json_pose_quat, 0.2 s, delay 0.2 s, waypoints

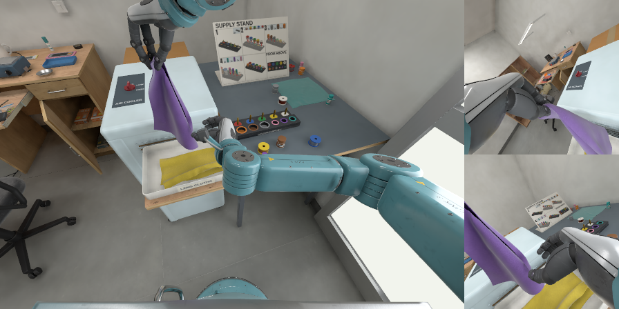R 515 87 182, 48 78 -39, 85 -52 0, 37, tips 15 21 124, 21 73 126, 4 73 125. L 549 173 353, 13 32 -94, -34 -88 -34, 0, tips 14 -38 125, 20 -50 125, 5 -48 125. Base. Head 0 50. Camera 145 0 518, 64 0 -77, 0 -100 0
{"right": {"position": [0.515, 0.087, 0.182], "rotation": [0.270, -0.728, -0.407, -0.481], "gripper": 0.037, "thumb": [0.015, 0.021, 0.124], "index": [0.021, 0.073, 0.126], "middle": [0.004, 0.073, 0.125]}, "left": {"position": [0.549, 0.173, 0.353], "rotation": [0.171, -0.968, 0.179, -0.033], "gripper": 0.000, "thumb": [0.014, -0.038, 0.125], "index": [0.020, -0.050, 0.125], "middle": [0.005, -0.048, 0.125]}, "base": [0.000, 0.000, 0.000], "head": [0.002, 0.879]}

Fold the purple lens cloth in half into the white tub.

{"right": {"position": [0.520, 0.100, 0.166], "rotation": [0.272, -0.727, -0.406, -0.483], "thumb": [0.015, 0.021, 0.125]}, "left": {"position": [0.549, 0.174, 0.352], "rotation": [0.171, -0.968, 0.181, -0.034], "thumb": [0.017, -0.058, 0.118], "index": [0.020, -0.037, 0.121], "middle": [0.005, -0.043, 0.123]}, "base": [0.000, 0.000, -0.001], "head": [0.000, 0.879]}
